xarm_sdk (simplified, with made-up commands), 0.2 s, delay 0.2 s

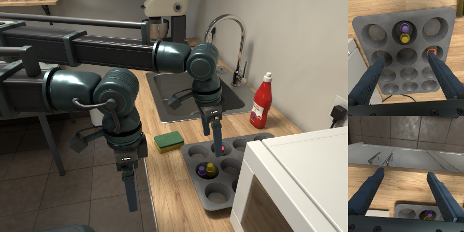R 525 -303 140, 0 0 -100, 0 100 0, 80. L 756 -195 144, 19 1 -98, 0 100 1, 80. Camera 537 -662 559, 19 81 -55, 97 -23 0
right.set_servo_cartesian([525.1, -303.4, 139.6, 179.9, -0.1, 180.0])
right.set_gripper_position(850)
left.set_servo_cartesian([755.8, -194.7, 143.7, 179.6, 10.9, -180.0])
left.set_gripper_position(847)

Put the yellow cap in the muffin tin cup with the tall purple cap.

finish()
